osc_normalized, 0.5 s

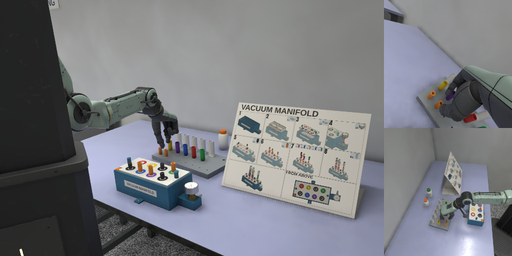R 500 -472 86, 5 -5 -100, 66 -74 7, 14, tips 20 33 149, 21 80 150, 8 52 89, -14 48 80. Base. Camera -722 -107 545, 88 -35 -31, -39 -92 -6

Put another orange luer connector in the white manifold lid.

[-0.004, 0.004, -0.206, 0.000, 0.000, 0.000, 0.75, 0.000, 0.000, 0.000, 0.000, 0.000, 0.000, 0.000, 0.000, 0.000, 0.000, 0.000, 0.000, 0.000, 0.000, 0.000]
